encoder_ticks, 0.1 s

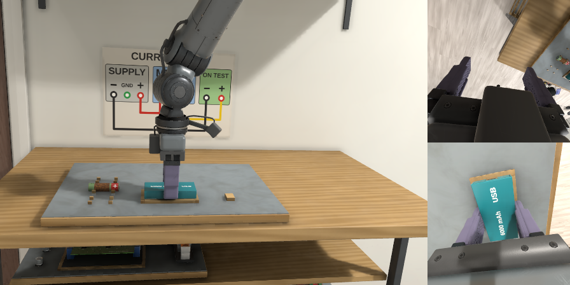R joints 7 66 -55 87 -42 -21 16, 264 -465 845, -1 0 -100, -97 26 1, 53. L joints 13 -5 -43 101 11 -115 33, 391 -35 1079, 0 0 -100, 0 -100 0, 94. Torso joints 648. Base. Camera -493 -211 1145, 88 -41 -24, -41 -91 6
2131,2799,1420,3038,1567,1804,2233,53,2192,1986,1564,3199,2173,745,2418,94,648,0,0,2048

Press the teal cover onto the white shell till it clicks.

2128,2800,1419,3040,1572,1801,2233,62,2192,1986,1564,3200,2173,743,2419,94,648,0,0,2048
